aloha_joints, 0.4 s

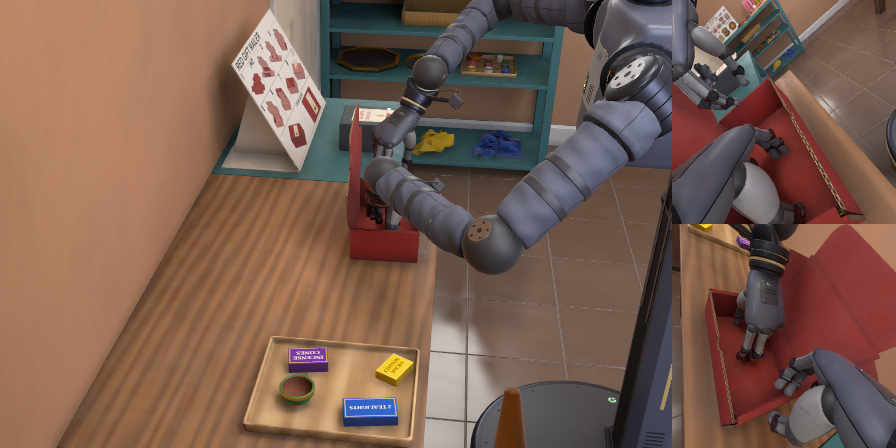R joints 76 52 -100 114 56 -43 28, 480 -130 894, -2 -3 -100, 70 72 -4, 27, tips 15 26 124, 24 67 125, 6 67 125, -10 41 65, -22 40 58. L joints 45 27 -66 89 75 -59 -42, 475 12 817, 1 0 -100, -2 100 0, 64, tips 15 -9 124, 23 -88 125, 6 -88 125, -10 -41 65, -21 -39 58. Torso joints 735. Base. Camera 361 1552 1763, 13 -85 -51, -99 -15 0
[0.788, 0.468, -1.149, 1.547, 1.304, -1.036, -0.735, 0.66, 0.015, -0.009, 0.124, 0.023, -0.088, 0.125, 0.006, -0.088, 0.125, -0.010, -0.041, 0.065, -0.021, -0.039, 0.058, 1.324, 0.900, -1.740, 1.991, 0.986, -0.752, 0.496, 0.28, 0.015, 0.026, 0.124, 0.024, 0.067, 0.125, 0.006, 0.067, 0.125, -0.010, 0.041, 0.065, -0.022, 0.040, 0.058, 0.735, 0.000, 0.000, 0.000]

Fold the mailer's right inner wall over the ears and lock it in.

[0.774, 0.472, -1.147, 1.530, 1.317, -1.024, -0.762, 0.71, 0.015, -0.006, 0.125, 0.024, -0.088, 0.125, 0.006, -0.088, 0.125, -0.010, -0.041, 0.064, -0.021, -0.039, 0.057, 1.210, 0.832, -1.628, 2.092, 0.605, -1.151, 1.233, 0.28, 0.015, 0.026, 0.124, 0.024, 0.067, 0.125, 0.006, 0.067, 0.125, -0.010, 0.041, 0.065, -0.021, 0.039, 0.059, 0.733, 0.000, 0.000, 0.000]
